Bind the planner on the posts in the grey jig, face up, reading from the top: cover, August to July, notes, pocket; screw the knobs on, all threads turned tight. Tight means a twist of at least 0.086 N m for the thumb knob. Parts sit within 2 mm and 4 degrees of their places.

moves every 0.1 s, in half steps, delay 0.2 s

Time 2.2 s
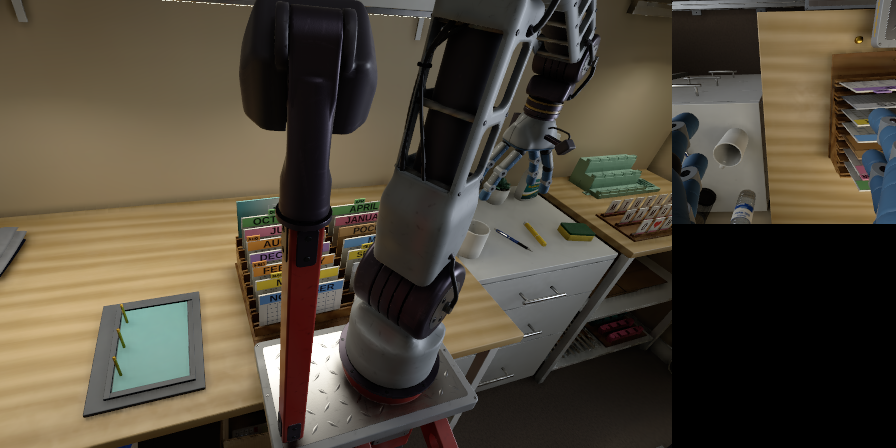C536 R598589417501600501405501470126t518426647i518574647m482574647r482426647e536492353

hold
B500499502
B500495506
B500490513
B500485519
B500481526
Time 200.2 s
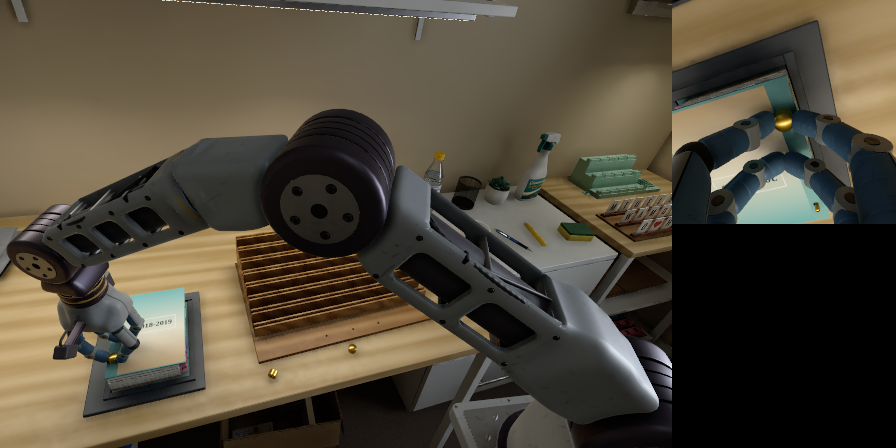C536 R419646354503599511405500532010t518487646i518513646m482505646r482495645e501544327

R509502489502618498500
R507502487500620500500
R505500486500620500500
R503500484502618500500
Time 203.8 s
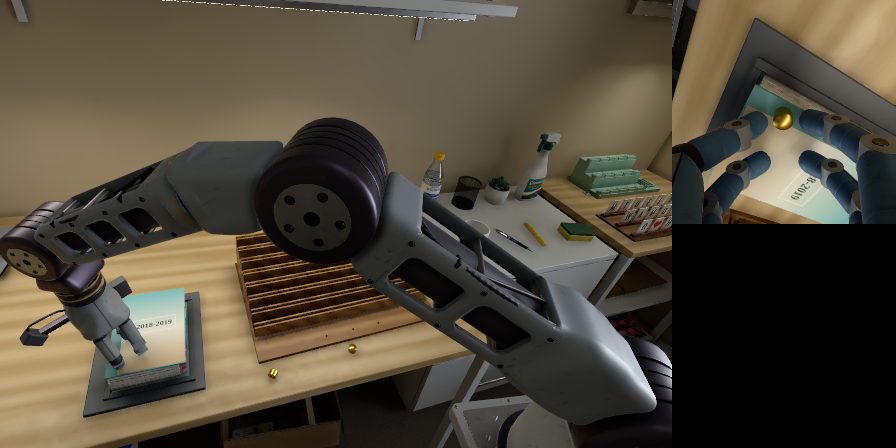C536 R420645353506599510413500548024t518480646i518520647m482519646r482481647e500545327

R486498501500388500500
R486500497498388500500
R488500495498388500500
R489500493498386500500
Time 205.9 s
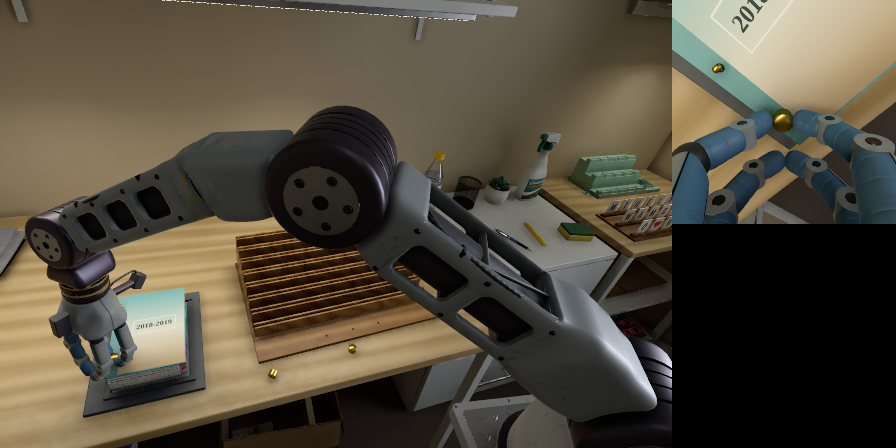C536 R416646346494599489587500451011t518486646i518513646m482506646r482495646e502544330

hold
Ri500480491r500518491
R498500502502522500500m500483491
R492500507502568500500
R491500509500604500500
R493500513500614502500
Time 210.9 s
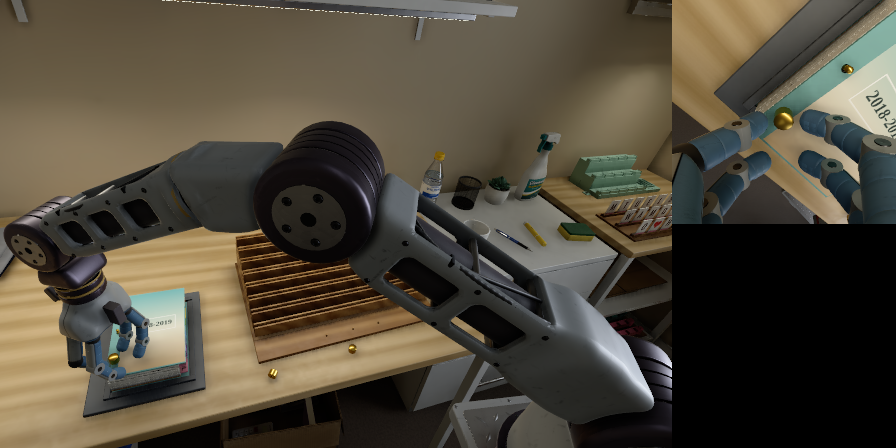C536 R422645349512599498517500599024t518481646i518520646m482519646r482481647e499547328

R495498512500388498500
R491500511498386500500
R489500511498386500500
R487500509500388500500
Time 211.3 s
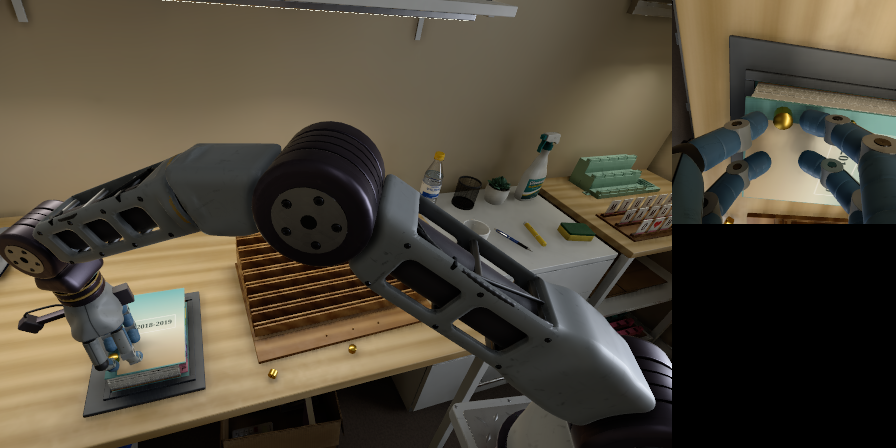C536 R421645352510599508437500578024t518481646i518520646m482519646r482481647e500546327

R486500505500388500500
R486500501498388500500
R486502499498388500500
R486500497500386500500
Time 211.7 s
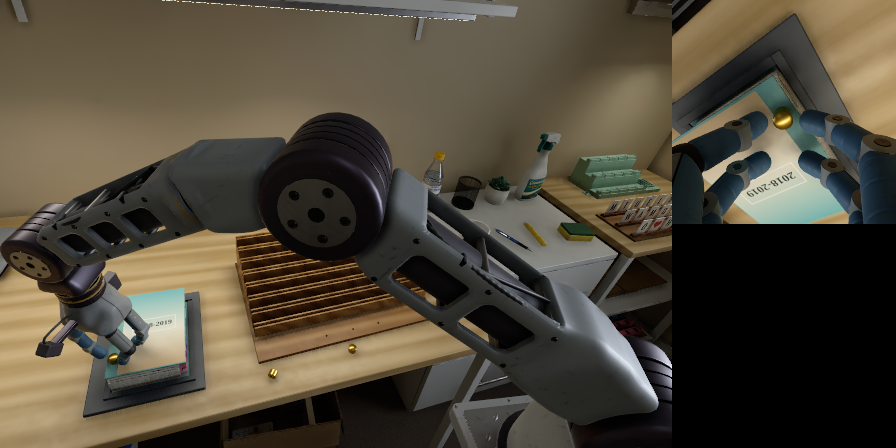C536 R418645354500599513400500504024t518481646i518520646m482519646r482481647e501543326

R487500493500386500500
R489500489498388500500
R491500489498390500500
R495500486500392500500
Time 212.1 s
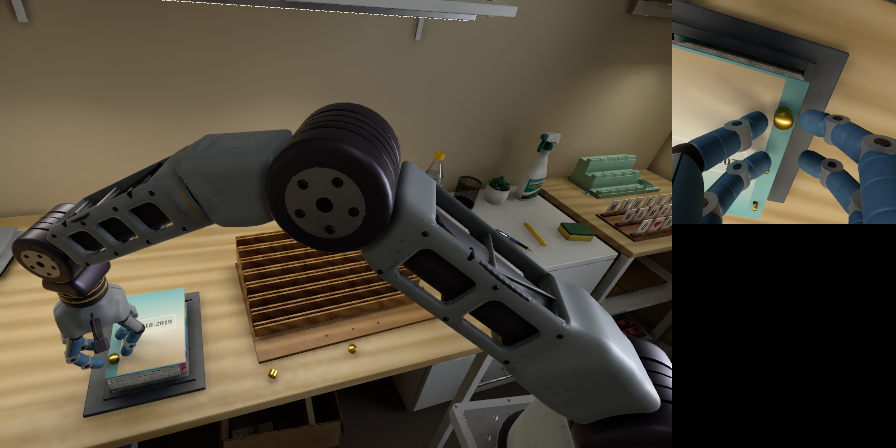C536 R415645353491599509431500427024t518481646i518520646m482519646r482481647e503541327

R497500486500392500500
R499498486498392500500t500502500i500499500m500498500r500502500
R503500488498390500500t500505500i500496500m500495500r500505500
R507500487500388500500
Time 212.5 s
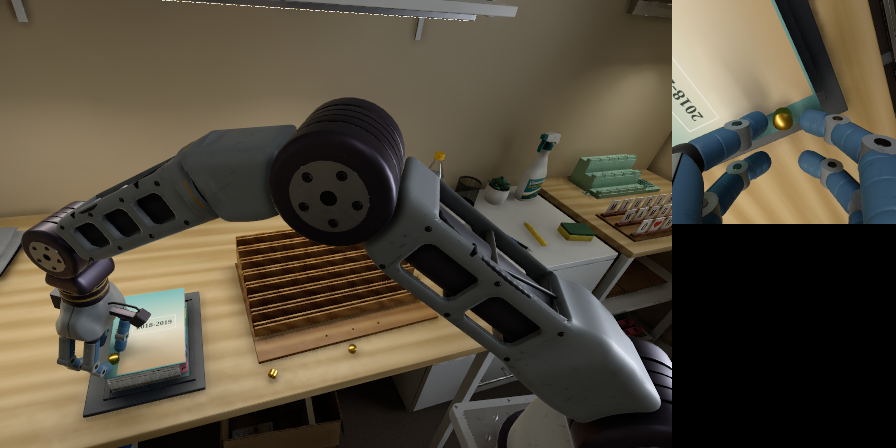C536 R414645349488599500506501400024t518481646i518520646m482519646r482481647e503541328

R509500487500388500500t500505500i500496500m500495500r500505500
R509500489498398500500t500505500i500496500m500495500r500505500
R506504494498438500500t500499500i500496500m500495500r500505500
R502506498t500499500i500496500m500495500r500505500
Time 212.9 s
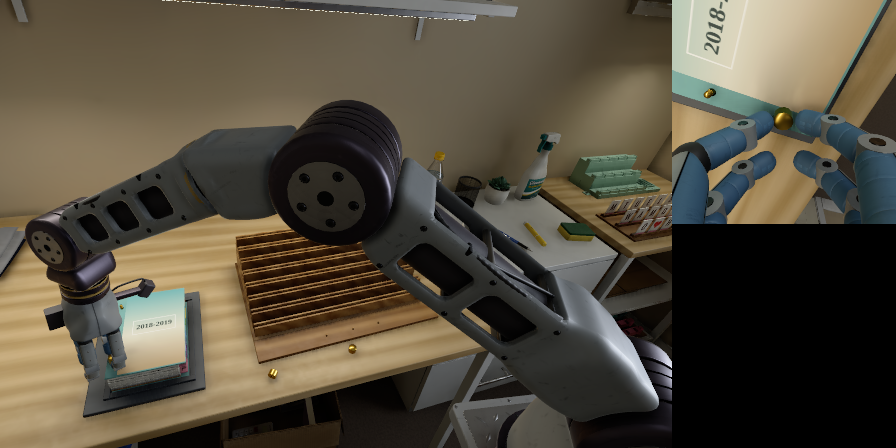C536 R415645346492599491577501437014t518486647i518516646m482514647r482486647e502543329

Ri500501500m500495500r500505500
R500502500i500501500m500495500r500505500
R500502500t500502499i500498499m500499499r500501499
Rt500507497i500490496m500493496r500507496
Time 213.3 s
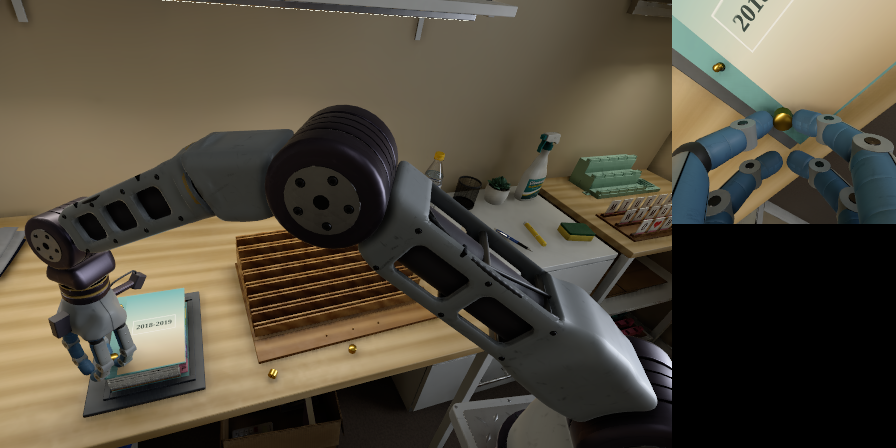C536 R416646346494599489587500451015t518485647i518515647m482508647r482492647e502543330

Rt500512495i500483493m500486492r500514492
Rt500514494i500479491m500482490r500518490
Rt500512495i500482492m500485492r500515492
Rt500511496i500484494m500487494r500514494
R496500502500528498500t500510496i500485494r500513494
R492500507502574498500i500486494m500488494r500512494
R491500511502604500500i500486495m500489495r500511495
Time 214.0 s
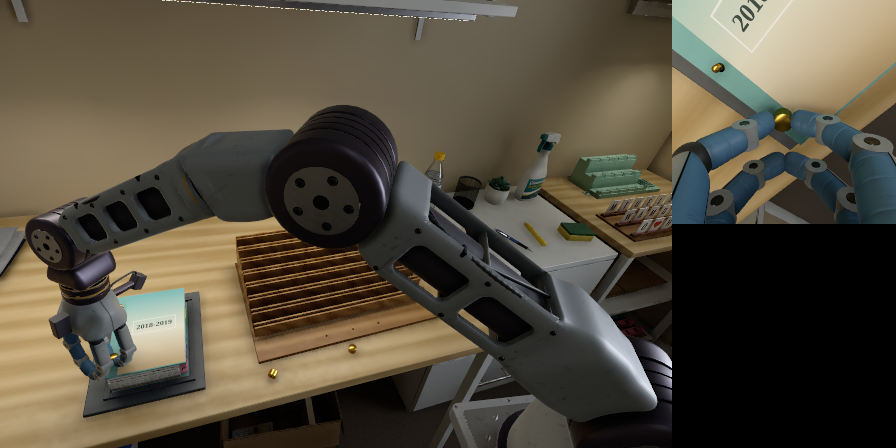C536 R416646346494599490586500449011t518486646i518513646m482506645r482495645e502544330

R493500513502612502500t500509496
R495500514502612500500i500487495
R499500514500612500500
R501500514500610500500
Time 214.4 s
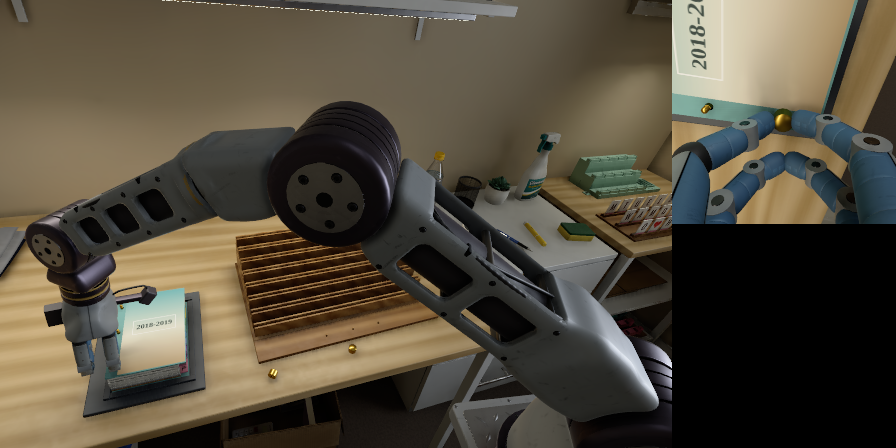C536 R414646348488599497527500404011t518486646i518513646m482506645r482495645e503542328

R503500514502608500500
R507500514502608500500
R509500511502612500500
R511500509502614500500
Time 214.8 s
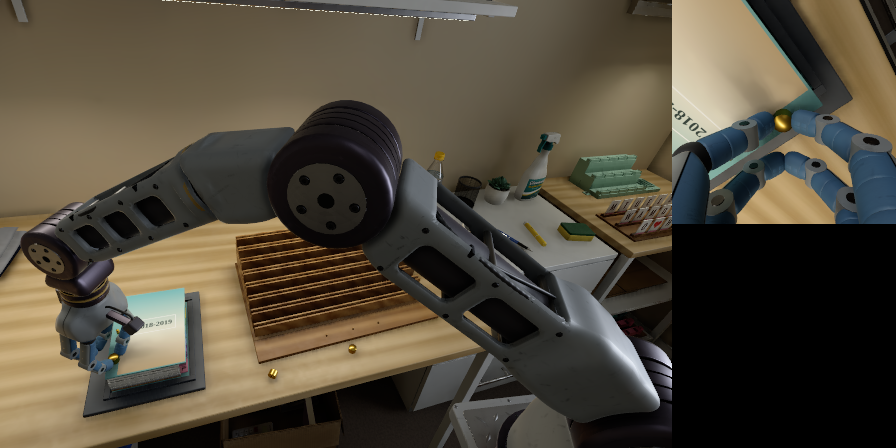C536 R414646352490599506448500414011t518486646i518513646m482506645r482495645e503542327

R515500507502616500500
R516500505502618500500
R516500501502618500500
R516500497502618500500
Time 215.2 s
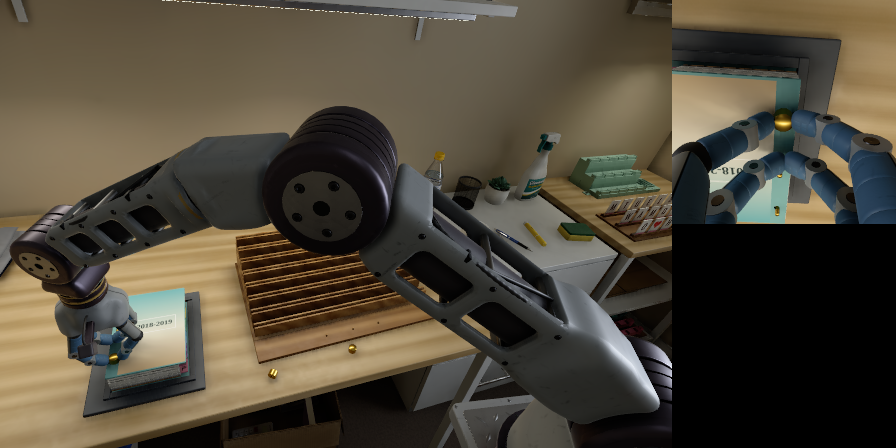C536 R418646354499599512400500495011t518486646i518513646m482506645r482495645e501544326

R516500493502620500500
R513500491502620500500
R509500487500620500500
R507500485500618500500
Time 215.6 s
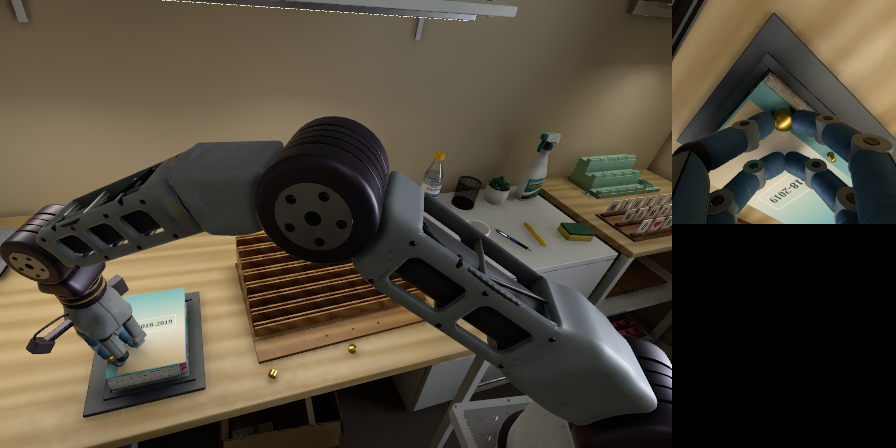C536 R421646353508599510425500567011t517486646i518513646m482506645r482495645e500546327

R505500488502602500500
R501502488502584500500
R499502490500566500500
R500502494500550500500
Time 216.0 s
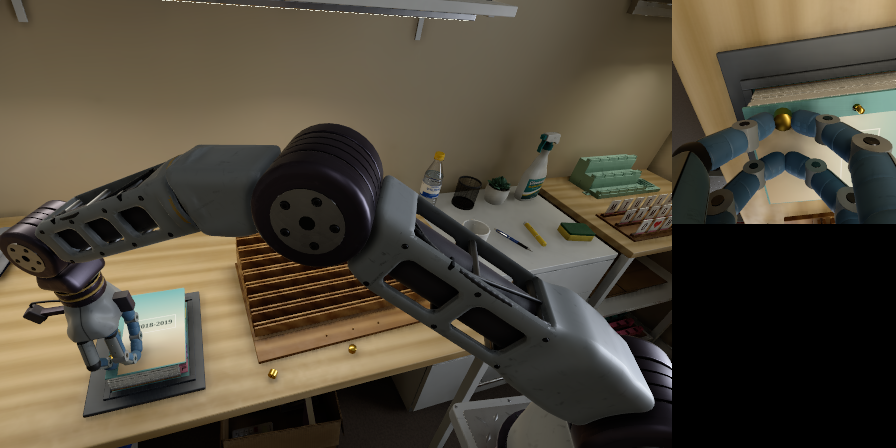C536 R422646350512599501497499600011t517486646i518513646m482506645r482495645e499548328

R500502496500530500500
hold
Rt501508497i499487494
Ri499487494
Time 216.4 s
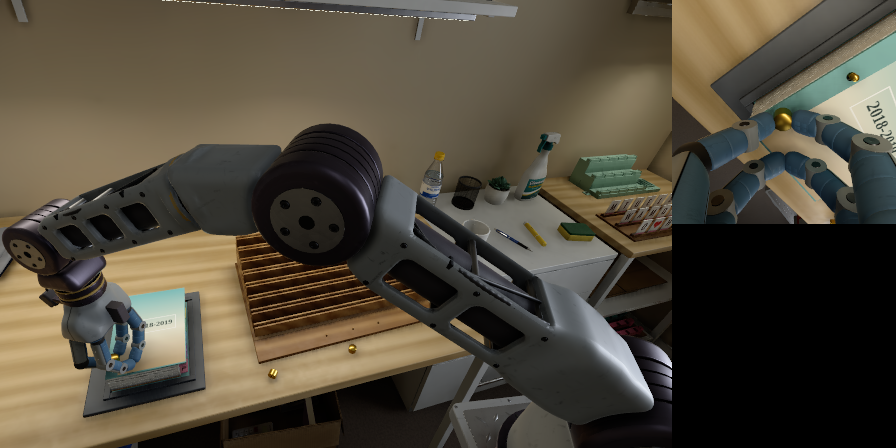C536 R422646348512599497528500596011t517486646i518513646m482506645r482495645e499548329

Rt501510496i498484493m500487494r500513494
Rt501517492i499475487m500478487r500522487
Rt501522489i499469482m500472482r500528482
Ri498469483m500472483
R498500500500502500500t501520490i498469483
R498500498500518500500i498469483r500527483
R498502496500536500500i498469483
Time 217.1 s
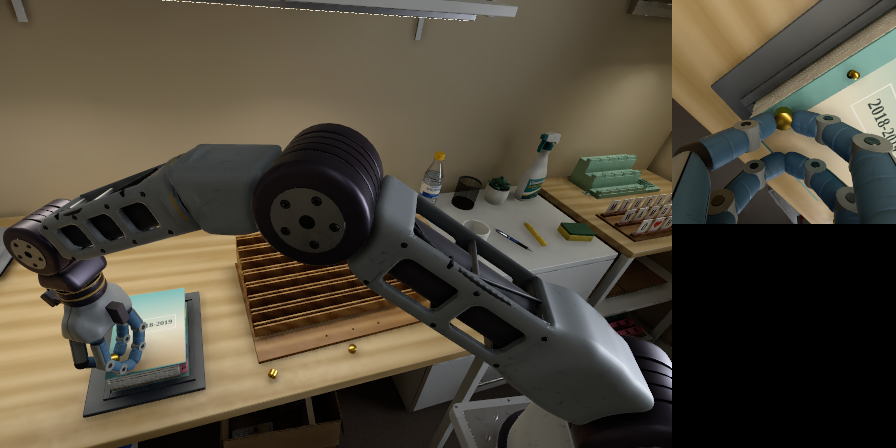C536 R422646348512599496530500595010t517487646i518513646m482505645r482495645e499548329

R496500496500544500500i498469483
R496500496502544500500i498469483
R498502496502530500500i498469483
R500500498500512500500i498469483
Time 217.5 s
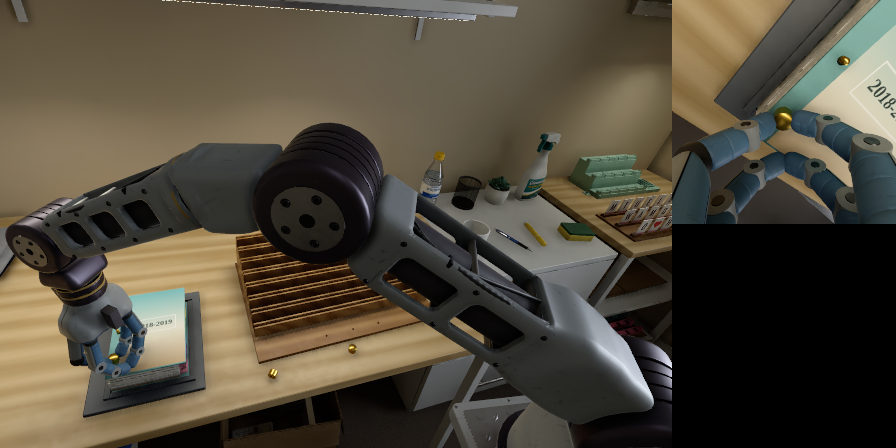C536 R421646347510599494557499582010t517487646i518513646m482505645r482495645e499548329

R500500500i498469483
Ri498469483
R500500500500502500500i498469483
R498500500500514500500i498469483
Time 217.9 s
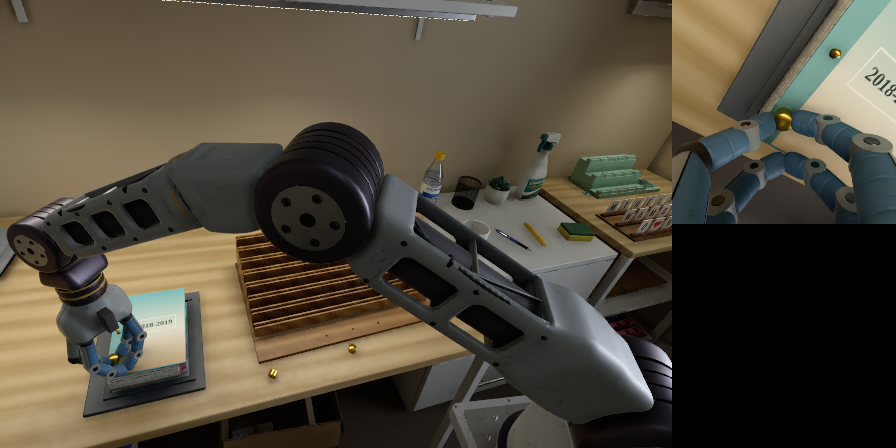C536 R421646347510599493559500581010t518487646i518513646m482505645r482495645e499548329

R498502498500528500500i498469483
R496502496500536500500i498469483
R496502496500536500500i498469483
R498502498500524500500i497469483
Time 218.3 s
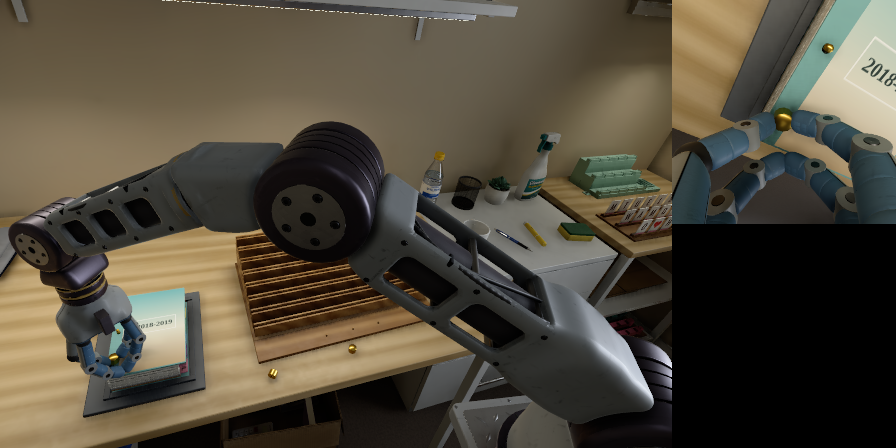C536 R421646347509599491572500569010t517487646i518513646m482505645r482495645e500548329

Ri497469483
Ri497469483
Ri497469483
R500502500500502500500i497469483
R498502498500512500500i497469483
R498502498500524500500i497469483
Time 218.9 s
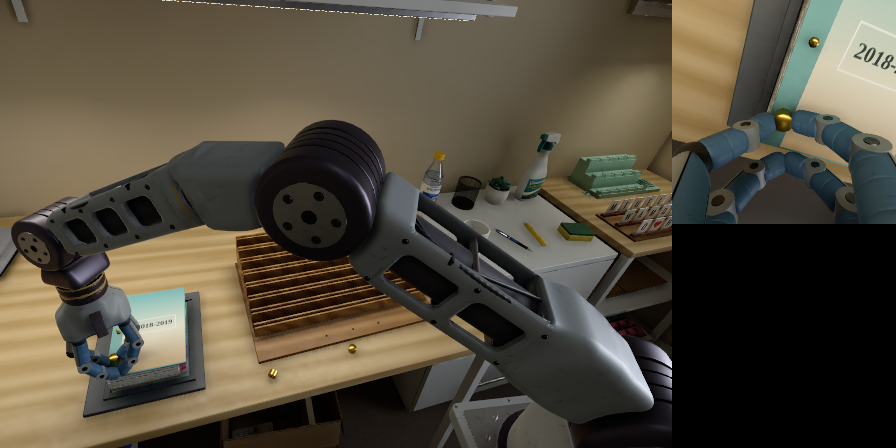C536 R420646346508599490579500561010t517487646i518513646m482505645r482495645e500547330

R498502498500530500500i497469483
R498502496500530500500t502521490i497469483
R498502496500520500500i497470483
Ri497470483
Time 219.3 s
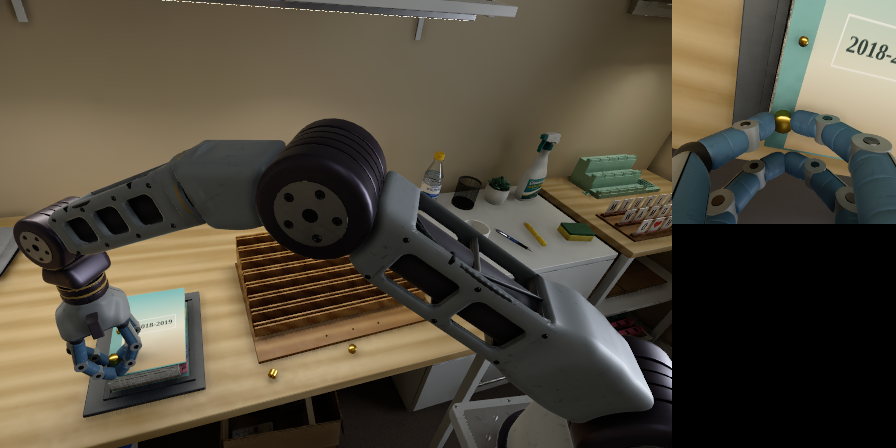C536 R420646346506599490588500547009t517487646i518512645m482505645r482495645e500547330

Rt501521489i497470483
Ri497470483
Ri497470483
R500502498500510498500i497470483
R498502496500518500500i497470483
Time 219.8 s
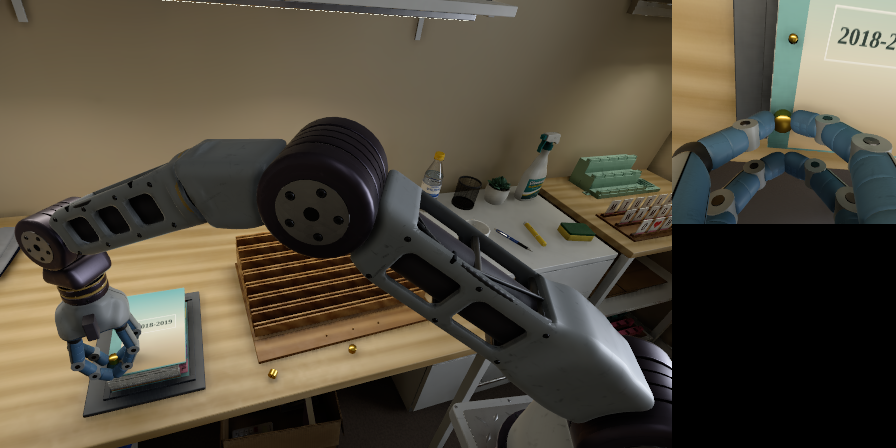C536 R420646346505599489591500542010t518487646i518512645m482505645r482495645e500547330

R498502496500522500500i497470483
R498502496500522500500i497470484
R500502496500516500500i497470483
Ri497470483
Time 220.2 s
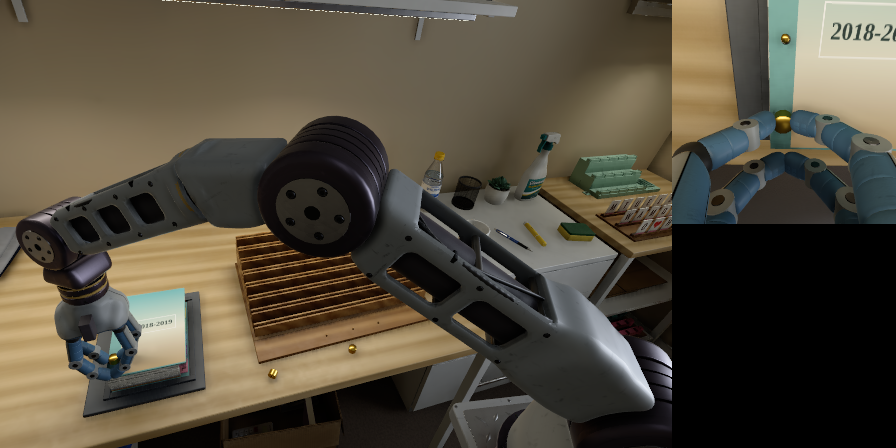C536 R419646346503599489595500530009t519487646i518512645m482505645r482495645e500546330

Ri497470484
Ri497470484
Rt500517492i497475487m500478487r500522487
Rt500507497i499490496m500491496r500509496
Rt500499500i500500501m500500501r500500501
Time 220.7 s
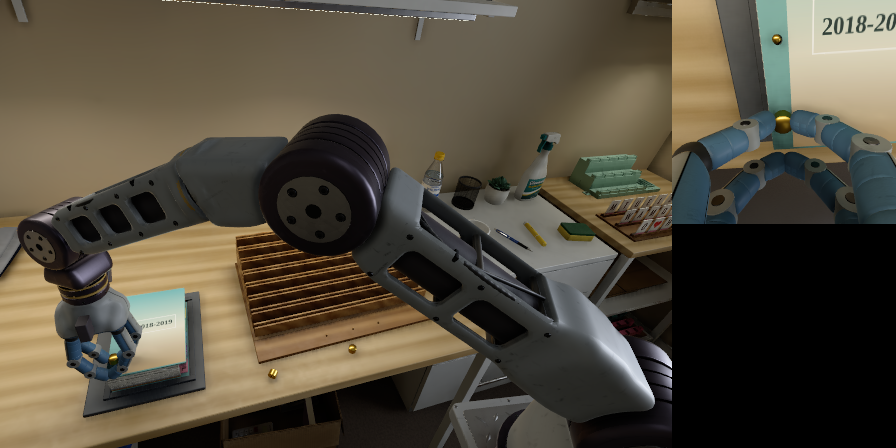C536 R419646346503599489597500526009t518487646i518512646m482505645r482495645e501546330

Ri500501500m500501500r500499500
R500502498
Rt500500499i500501500m500500499r500500499
Rt500498500i500502500m500502500r500498500
Rt500494500i500506500m500507500r500493500
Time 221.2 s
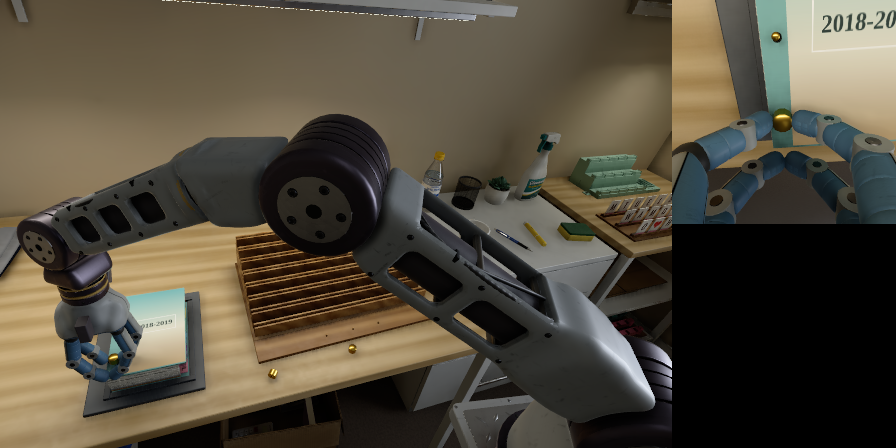C536 R419646346503599489597500526014t518485646i518514646m482507645r482493646e501546330

Rt500494501i500508501m500510501r500489501
Rt500497500i500509501m500509501
R500498500i500508502m500506501r500494501
R500484500t500502500r500497500
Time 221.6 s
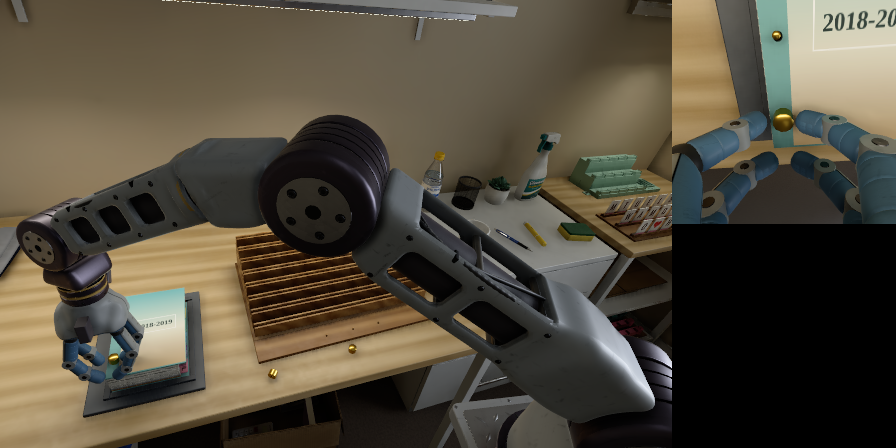C536 R419646345503599489597500526024t518479647i518519645m482516646r482484646e501546330

R502468500498498500500t500499500i500507501m500504500r500496500
R510462501496476498500i500501500m500504500
R520470505494448498500i500498499
R532484504490422499500i500496499
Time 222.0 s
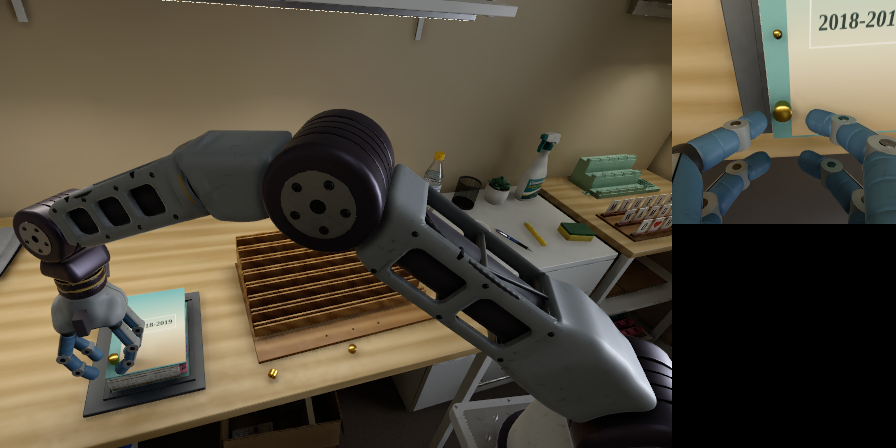C536 R420641345504599488595500533031t518479646i518526647m482520646r482479647e502544330

R542498505488404499500i500497500
R544508505484396499500
R546508505482392497500
R548508505482392497500
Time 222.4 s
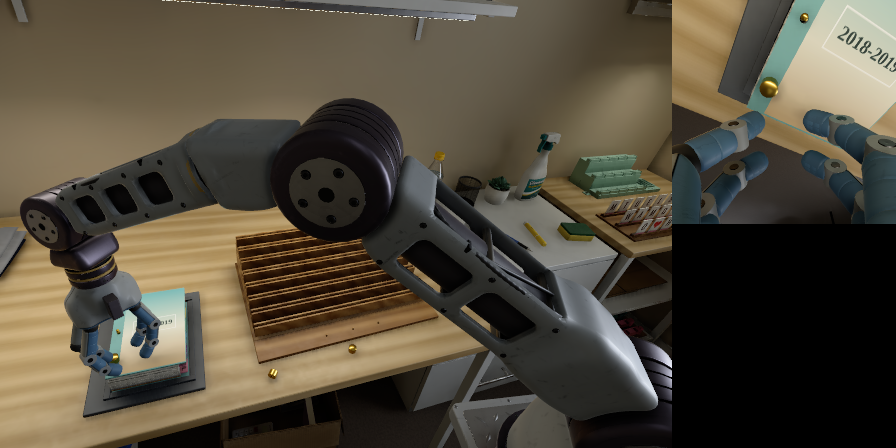C536 R429640346514598486554505584028t518478646i518522647m482522646r482478647e503542331

R548508505482394499500
R549506507482394497500
R549506507482394495500
R549506507480394495500
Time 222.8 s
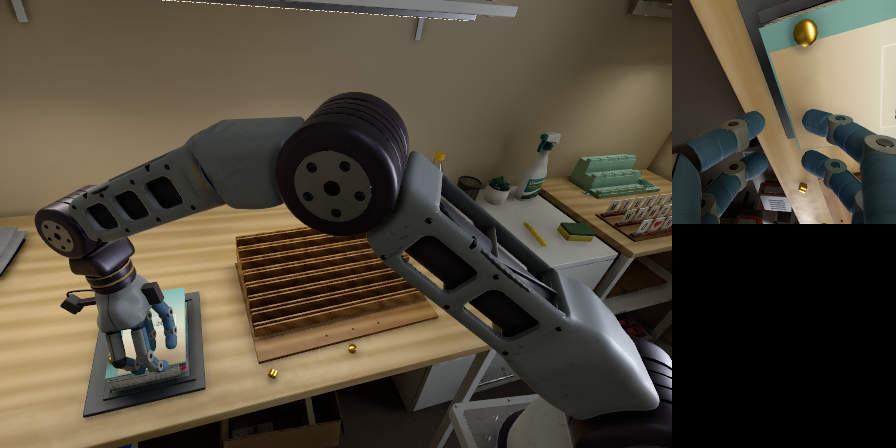C536 R440641348526596490477517596028t518478646i518522647m482522646r482478647e505540330

R548506505480394493500
R546506505479394491500
R545508507477394491500
R545506509475396492500
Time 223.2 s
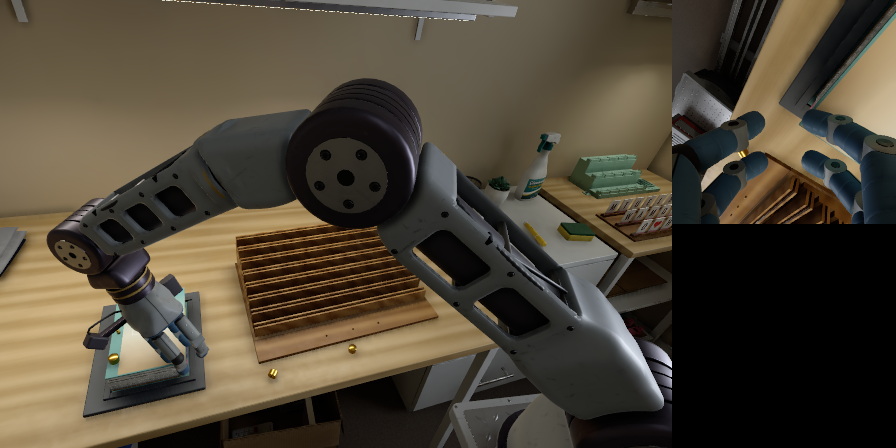C536 R450643349535594501417530547028t518478646i518522647m482522646r482478647e507536328

R545508509477396489500
R543508507477396487500
R541508507475396486500
R541508509475396486500
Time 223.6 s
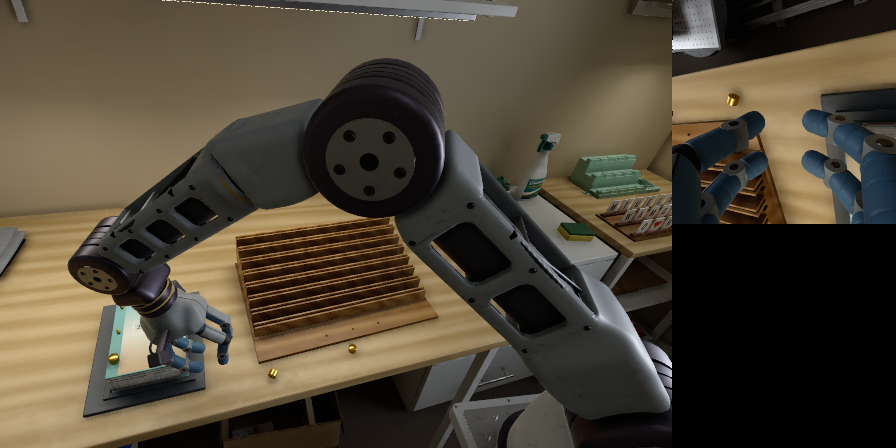C536 R460645352536592513413539470028t518478646i518522647m482522646r482478647e511530325

R543508509477396485500
R543508509477396484500
R541508509477396484500
R539508509477396484500
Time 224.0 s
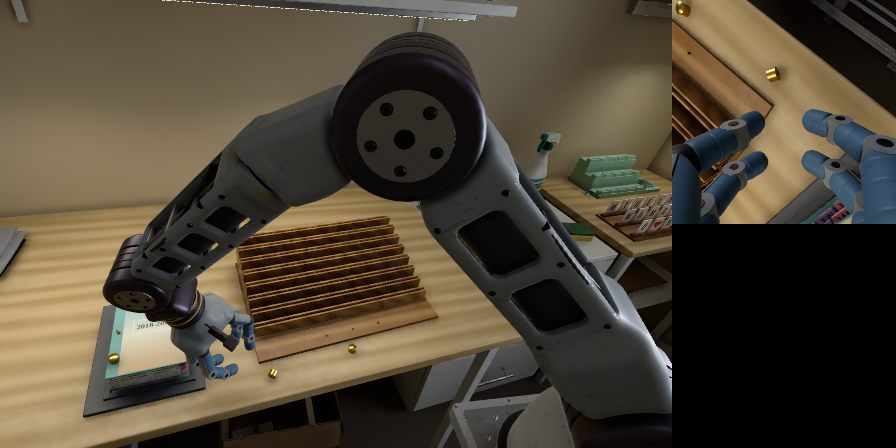C536 R469646354532592524467535412028t518478646i518522647m482522646r482478647e516524323

R541506509479396481500
R541508509479396481500
R539508509479396481500
R537508508481400481500
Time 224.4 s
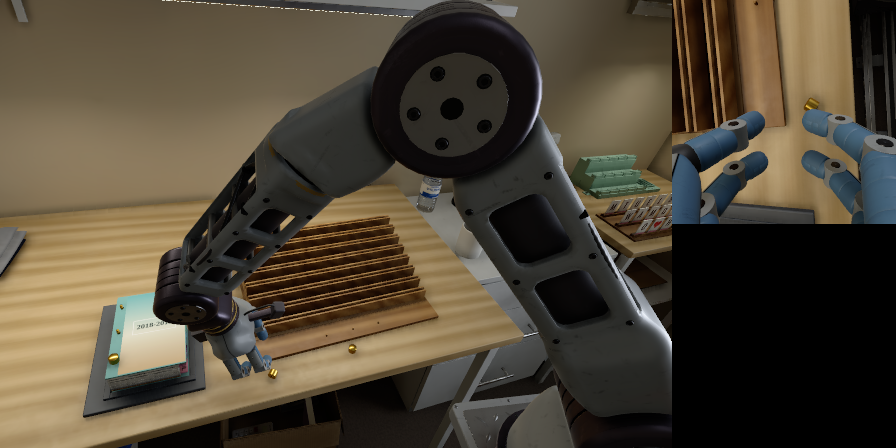C536 R478649357520593531552516416028t518478646i518522647m482522646r482478647e523518322

R534510506485408483500
R528512504489430487500
R518512501491452491500
R508508501496474496500
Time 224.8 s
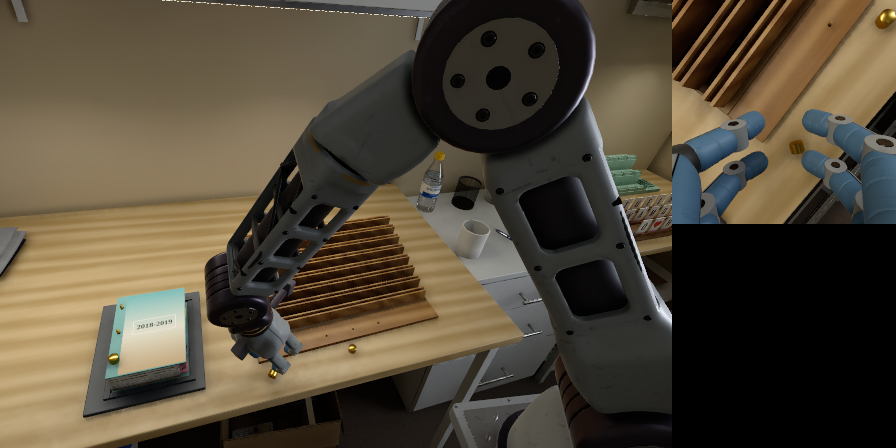C536 R485651358512594531592501461028t518478646i518522647m482522646r482478647e528514323

hold
hold
R500500500
R500502500
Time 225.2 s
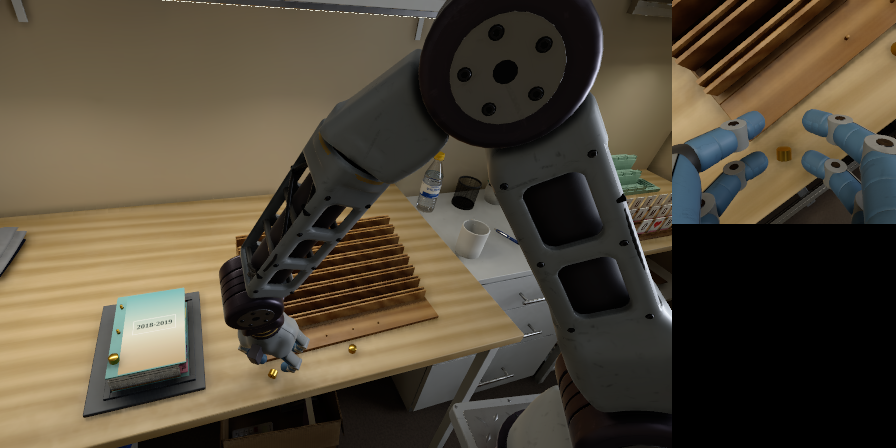C536 R485652358510594531595500468028t518478646i518522647m482522646r482478647e529513324

R500514500
R498526500t500501500i500498500m500499500r500501500
R498528500i500497499m500498499r500502499
R500524498t500507498i500489497m500489497r500511497
R500520500t500502500i500499500m500498500r500501500
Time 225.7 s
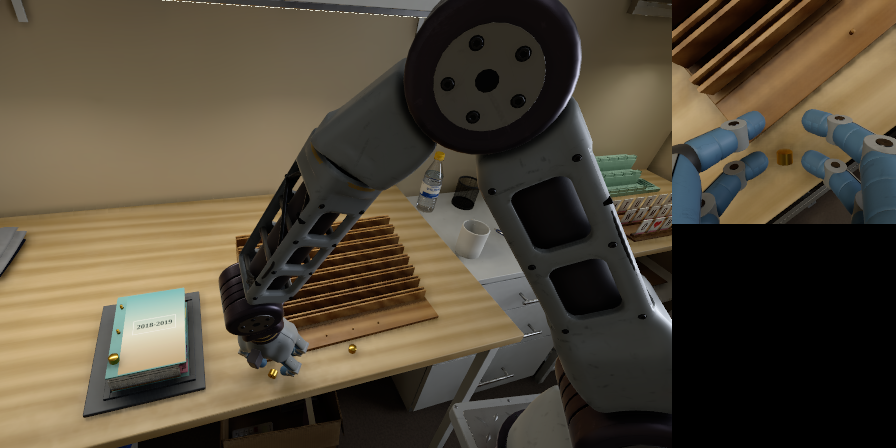C536 R485656358510594531595500468026t518479646i518521647m482521646r482479646e525516324

R500516500t500504499i500493499m500494499r500506499
R500510500t500498502i500504502m500504502r500496502
Rt500498501i500503501r500497501
R500502500
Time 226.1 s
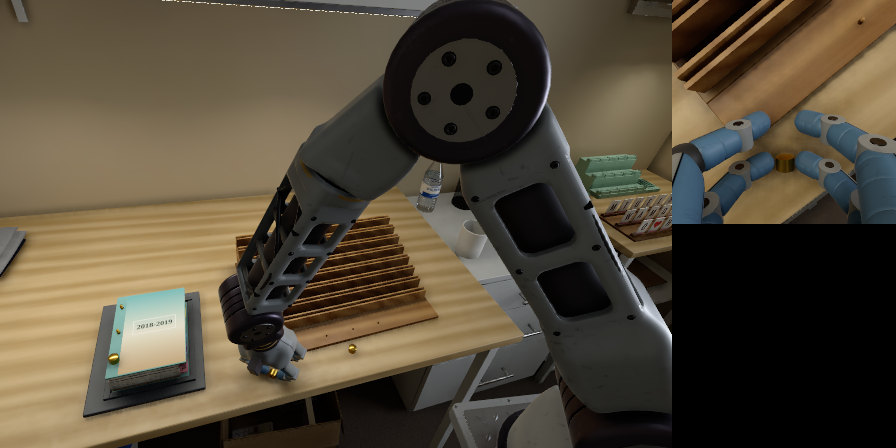C536 R485660358510594531595500468017t518483646i518515646m482516645r482485645e523518325

Rm500504501r500495501
R500502500500500498500
Rm500505501r500495502
R502500502t500501500i500498500m500501501r500498501
Rt500505500i500495500m500497501r500502501
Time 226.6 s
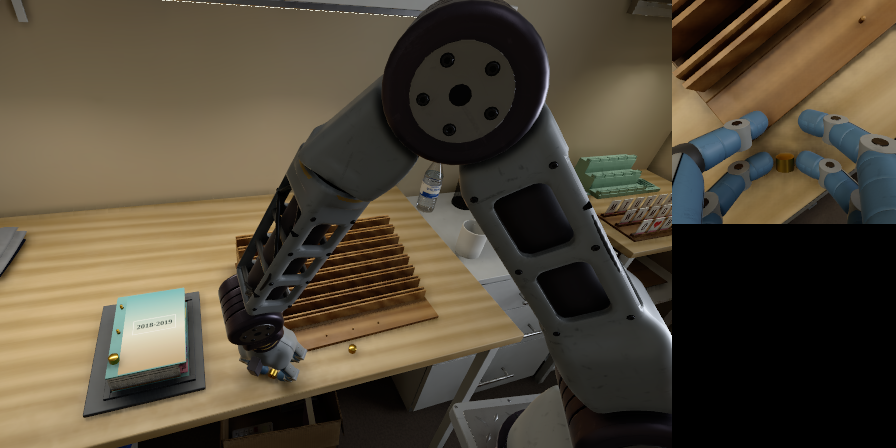C536 R485659358511594531595500468023t518480647i518519647m482518646r482482646e523518325

Ri500495500r500504501
Rt500505500i500495500m500495500
Rt500505500i500495500m500494500r500505500
Rt500505500i500495500m500494500r500506500
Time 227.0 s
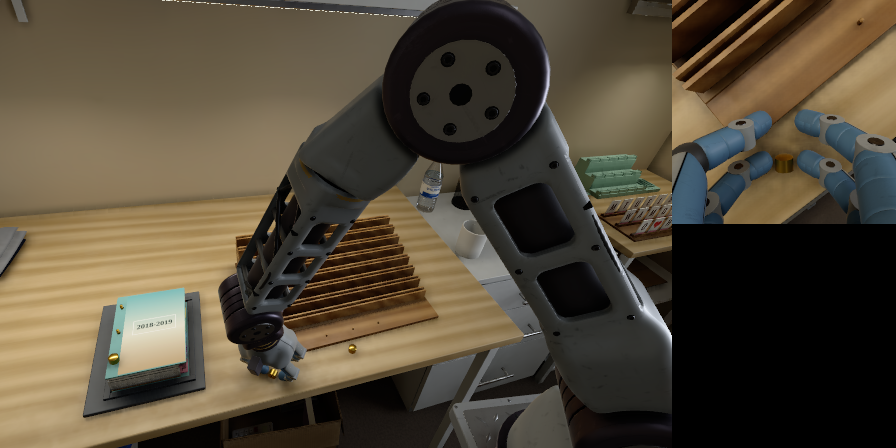C536 R485659358511594531595500468014t518485647i518515647m482517647r482484647e523518325

Rt500505500i500495500m500499500r500506500
Rt500505500i500495500r500501499
Rt500505500i500495500
Rt500501499i500498499m500494498r500505498
